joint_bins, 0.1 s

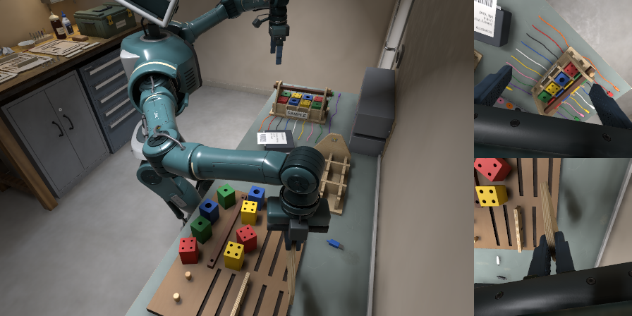R joints 102 82 -86 54 -98 103 -109, 358 -693 1074, 1 0 -100, 99 -17 2, 8. L joints 110 28 -87 88 -73 103 -118, 468 110 1163, 0 0 -100, 0 100 0, 110. Torso joints 425. Base. Camera 232 -1022 1599, 4 76 -65, 100 -8 -3

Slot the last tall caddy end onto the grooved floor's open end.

126 127 129 139 131 128 125 0 128 128 128 128 128 128 128 255 128 128 128 128
